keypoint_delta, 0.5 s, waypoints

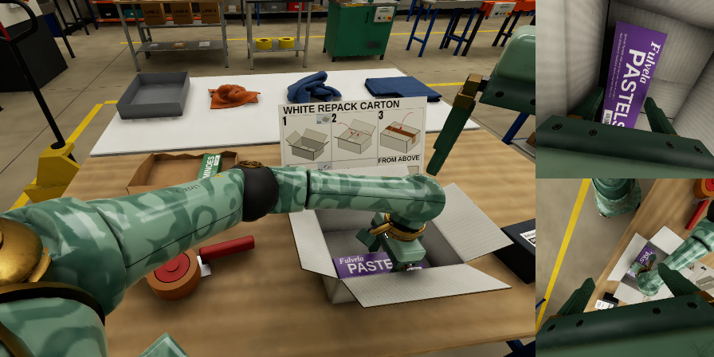R 221 163 177, 0 100 0, -79 0 61, 110. L 255 528 317, -1 100 -1, -13 1 99, 72. Base. Head 38 41. Camera 572, 0 66 75, 100 0 0

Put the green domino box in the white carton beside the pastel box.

R500500500 L488396508498498503504500504 B500500500
